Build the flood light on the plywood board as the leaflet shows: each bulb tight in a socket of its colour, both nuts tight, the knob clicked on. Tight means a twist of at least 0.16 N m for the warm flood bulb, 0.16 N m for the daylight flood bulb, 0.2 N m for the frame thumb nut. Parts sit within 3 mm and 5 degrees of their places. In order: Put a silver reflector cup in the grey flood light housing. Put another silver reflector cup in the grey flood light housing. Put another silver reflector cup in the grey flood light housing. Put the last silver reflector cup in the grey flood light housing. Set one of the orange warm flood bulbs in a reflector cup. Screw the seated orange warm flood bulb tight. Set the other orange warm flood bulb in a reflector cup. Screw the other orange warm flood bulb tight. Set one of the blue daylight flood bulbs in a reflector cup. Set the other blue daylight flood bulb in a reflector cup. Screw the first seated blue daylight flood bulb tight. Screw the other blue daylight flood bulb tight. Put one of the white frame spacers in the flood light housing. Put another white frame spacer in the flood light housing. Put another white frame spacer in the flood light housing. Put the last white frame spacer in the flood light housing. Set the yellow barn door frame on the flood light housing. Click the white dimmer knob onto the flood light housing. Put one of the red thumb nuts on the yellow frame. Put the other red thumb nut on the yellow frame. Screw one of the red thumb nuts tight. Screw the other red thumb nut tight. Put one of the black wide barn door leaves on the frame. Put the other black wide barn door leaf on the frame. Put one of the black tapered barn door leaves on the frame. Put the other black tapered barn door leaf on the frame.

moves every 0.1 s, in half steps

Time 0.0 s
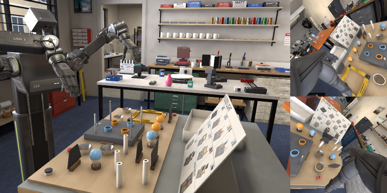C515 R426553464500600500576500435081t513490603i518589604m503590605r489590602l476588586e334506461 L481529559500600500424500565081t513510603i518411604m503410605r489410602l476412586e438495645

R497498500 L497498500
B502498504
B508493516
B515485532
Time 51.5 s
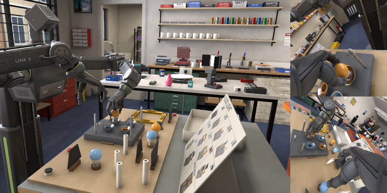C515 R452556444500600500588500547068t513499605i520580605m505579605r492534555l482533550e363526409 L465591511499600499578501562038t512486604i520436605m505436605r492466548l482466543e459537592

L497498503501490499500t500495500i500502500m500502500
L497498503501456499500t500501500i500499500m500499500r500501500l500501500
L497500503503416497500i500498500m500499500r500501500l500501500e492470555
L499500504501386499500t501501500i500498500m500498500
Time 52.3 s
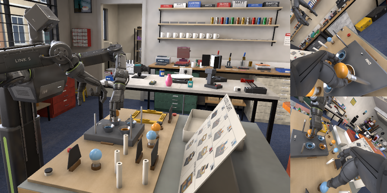C515 R452556444500600500588500547068t513499605i520580605m505579605r492534555l482533550e363525409 L465591511501600501510499599045t512490604i520432605m505432605r492466548l482466543e455520602

L497498503499418501500r500501503l501501504e475410463
L496498504499418501500r500500506e494480489
L497498503497414500500t500499500
L500496503497400497500
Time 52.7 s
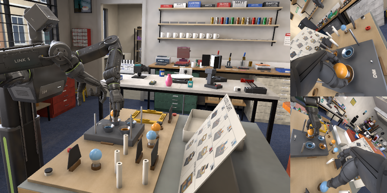C515 R452556443500600500588499547068t513499605i520580605m505579605r492534555l482533550e363525409 L465591511499600502463498593046t512490604i520432605m505432605r492467552l482467547e453512598

L503494500497386497500r500500502l500500501
L501494499497376497500l500500501e510512427
L499496499500370497500l500500501e499486395
L497498500500370497500l500500501e484464376
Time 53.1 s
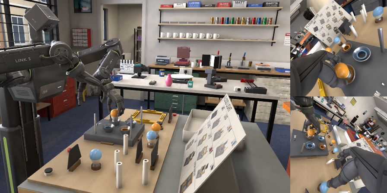C515 R452556444500600500588500547068t513499605i520580605m505579605r492534555l482533550e363526409 L465591511499600500410499544045t513489604i520432605m505432605r492467555l482467548e455514589

L497498500501368499500l500500502e464444360
L497498503501368499500r500500501e441430349
L499498504503368497500e440450362
L499496504503368497500e449478382
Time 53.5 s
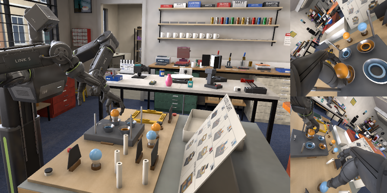C515 R452556444500600500588500547068t513499605i520580605m505579605r492534555l482533550e363525409 L465591511499600499404499471045t513489604i520432605m505432605r492467555l482467550e448504567

L497496503501372499500e451492394
L496496502500402500500e459496421
L497496500500442500500
hold
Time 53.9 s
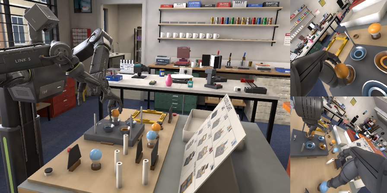C515 R452556444500600500588500547068t513499605i520580605m505579605r492534555l482533550e363526409 L465591511500600500437500422045t512489604i520432605m505432605r492467556l482467550e442503553

hold
hold
hold
L499500501500502500500t500495500i500504500m501504500
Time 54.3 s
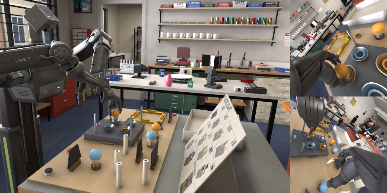C515 R452556444500600500588500547068t513499605i520580605m505579605r492534555l482533550e363526409 L465591511500600500439500420045t512489604i520432605m505432605r492467556l482467550e441503553

L497500503500504500500i500505500m501505500
Lt500495500i500505500m500505500
L497500503500510500500t500499500i500501500m500501500
L497500503500544500500t500494499i499503499m500502499r500500499e524508533
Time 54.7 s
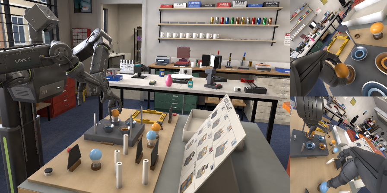C515 R452556444500600500588500547068t513499605i520580605m505579605r492534555l482533550e363526409 L465591511500600500436500423041t513488605i520434606m505435605r492467556l482467550e441503553

L499500501500584500500t501489499i499505499m500505499r500500498l500500498e535506560
L500498503500614500500t501486498i499507499m500506498r500500497l501500498e530490574
L499498504500626500500
L497498503500628500500t500486498i500507500m500506499r500500498l501499498e538508606
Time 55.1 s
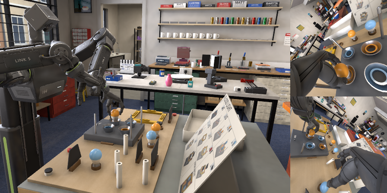C515 R452556444500600500588500547068t513499605i520580605m505579605r492534555l482533550e363525409 L465591511500600501403500475038t513486604i520436605m505436605r492467553l483467548e446501563

L497498503500630500500i500507499r500500498l500500498e544528623
L497500503499630501500r500500498
L497500503497630500500r500500498l500500498
L497500503499630501500e517528611
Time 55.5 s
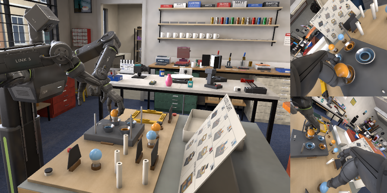C515 R452556444500600500588500547068t513499605i520580605m505579605r492534555l482533550e363526409 L465591511500600501412500547038t513486605i520436605m505436605r492467551l482467546e451505583

L497500503500628500500r500500498l500499498e516542606
L497500503499618501500e513546586
L499500504497604500500
L499500504497594500500m500507498r499499498l500499499e505526535
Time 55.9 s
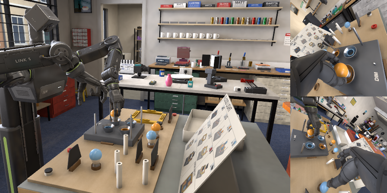C515 R452556444500600500588500547068t513499605i520580605m505579605r492534555l482533550e363526409 L465591511500600502454498589037t512485604i520435605m505435605r492467549l482466544e453511597

L499498501497590500500
L499498501497590500500
L499498501497596503500
L499500501497610503500
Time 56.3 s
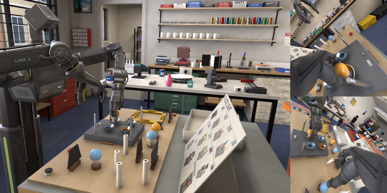C515 R452556444500600500588500547068t513499605i520580605m505579605r492534555l482533550e363526409 L465591511501600502511498599037t512485605i520435605m505435605r491466548l482465543e455521602

L499500501497622503500r500499499l500500499e523604469
L497500503497628503500
L496498502497616503500
L496498502499578501500
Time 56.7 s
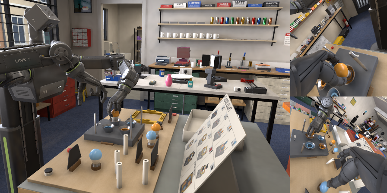C515 R452556444500600500588500547068t513499605i520580605m505579605r492534555l482533550e363525409 L465592511500600501567500575037t512485605i520436605m505435605r491465547l482465543e459536595

hold
L497498503499512499500
hold
hold
Lt501488498i499506499m501505499r500499500
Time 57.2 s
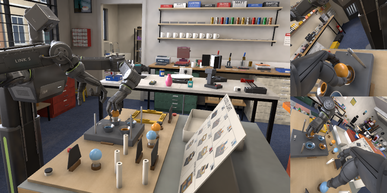C515 R452556444500600500588500547068t513499605i520580605m505579605r492534555l482533550e363525409 L465591511500600500578501562037t512486605i520436605m505436605r491465547l482465542e459538592

L497498503500492500500t500495500i500502500m500502500e499490504
L497498503501456499500t500501500i500499500m500499500r500501500e497482530
L497498503501416499500t500501500r500501500
L497498503500386500500t501501500i500498500m500498500e485446568
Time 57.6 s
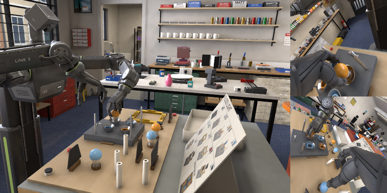C515 R452556444500600500588500547068t513499605i520580605m505579605r492534555l482533550e363525409 L465592511500600501564499577041t511488605i520435605m505434605r492465547l482465542e459535596

L499498504497376500500t501502500i500498500m500498500
L497496503494388500500i500498500m500498500e477400528
L497496500496402499500i500498500e473382491
L497496500497414500500
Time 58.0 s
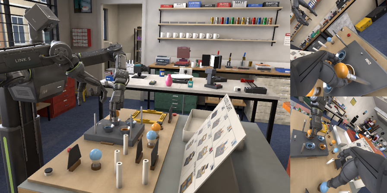C515 R452556444500600500588500547068t513499605i520580605m505579605r492534555l482533550e363525409 L465592511500600501510499599044t512489605i520433605m505432605r492465547l482465542e455520602

L497498503499420501500r500500502l500500502e473408461
L496498504499420501500r500501503l500501502e492474488
L496498504499418501500r500501506l501502505
L500496503499406499500l500501503
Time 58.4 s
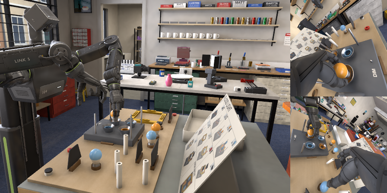C515 R452556444500600500588499547068t513499605i520580605m505579605r492534555l482533550e363525409 L465592511499600501459498591045t512490605i520432605m505432605r492466550l482466545e453511598

L503496500497390497500l500500502
L501496499498378496500i499500500r500500502l500500501
L499496499498372496500l501501502e505500406
L497496500500370497500r500500502e489472380
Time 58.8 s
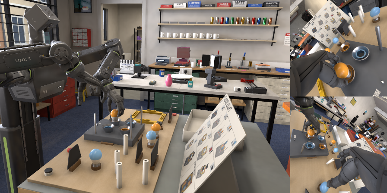C515 R452556444500600500588500547068t513499605i520580605m505579605r492534555l482533550e363525409 L465592511499600500412499547046t512490605i520432605m505432605r492467554l482467548e455515590

L497498500500368497500l500500501e468444361
L499498501501368499500l500500501e444428349
L499496501501368499500l500500501e435440355
L499496504501368499500e448474380
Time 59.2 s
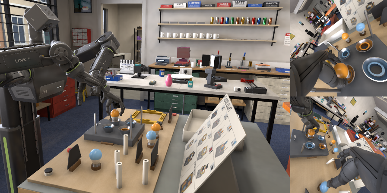C515 R452556444500600500588500547068t513499605i520580605m505579605r492534555l482533550e363525409 L465592511499600500403499475045t512490605i520432605m505432605r492466555l482467549e449505568

L497496503501368499500e451492391
L497498503501394499500e459498415
L497496500501436499500
L494496500500472500500
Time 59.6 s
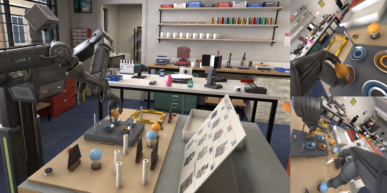C515 R452556444500600500588500547068t513499605i520580605m505579605r492534555l482533550e363525409 L465591511501600500436500423046t512490605i520432605m505432605r492466555l482468550e442503553

L496498502
hold
hold
hold
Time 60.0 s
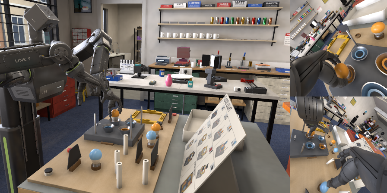C515 R452556444500600500588500547068t513499605i520580605m505579605r492534555l482533550e363525409 L465591511500600500439500421046t512490605i520432605m505432605r492466555l482468550e442503553

hold
Lt500495500i500505500m500505500
L499500504500502500500
L499500504500504500500i500505500m500505500
L499498504500512500500t500498500i500501500m500501500
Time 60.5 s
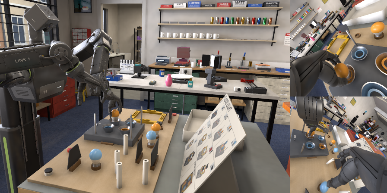C515 R452556444500600500588500547068t513499605i520580605m505579605r492534555l482533550e363525409 L465591511500600500439500421040t512488605i520435605m505435605r492466555l482468550e442503553

L497500503501544501500t501493499i500502500m500502499r500500499e521508530
L499500501500582500500t501487498i500505499m500504499r500500497l501500498e532504557
L499500501500612500500t500485497i500506499m500506498
L500498503500626500500i499508499m500507499
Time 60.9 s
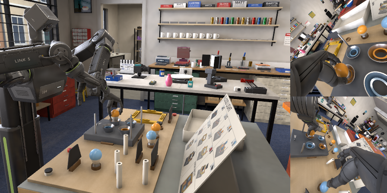C515 R452556444500600500588499547068t513499605i520580605m505579605r492534555l482533550e363525409 L465592511500600501414500449038t513486605i520435605m505435605r492466553l483468548e445503560

L497498503500630500500r500500498l501500498e536508605
L497498503500630500500t500485498r500500498e543524622
L497498503499630501500r500500498l500500498
L499498504497630500500e521518615
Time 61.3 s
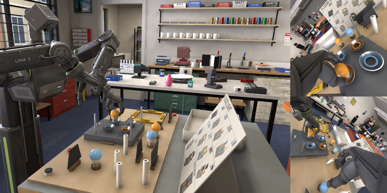C515 R452556444500600500588500547068t513499605i520580605m505579605r492534555l482533550e363525409 L465592511500600501401500512038t513486604i519436605m505436605r492467551l483468546e451505578

L497500503497630500500r500500498l500500498e515526613
L497500503499628501500e515542604
L499500504499618501500e513548589
L499500504499606501500
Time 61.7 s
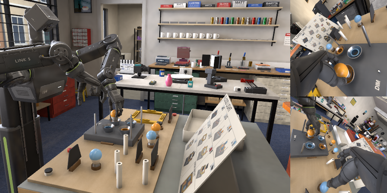C515 R452556444500600500588500547068t513499605i520580605m505579605r492534555l482533550e363526409 L465592511500600502434499576038t512486605i519435605m504435605r492467549l482467544e453510595

L499500504497596500500t501487497m501508498r500499499l500499499e505528535
L499498501497590500500e515562536
L499498501497590500500
L500498503496596502500
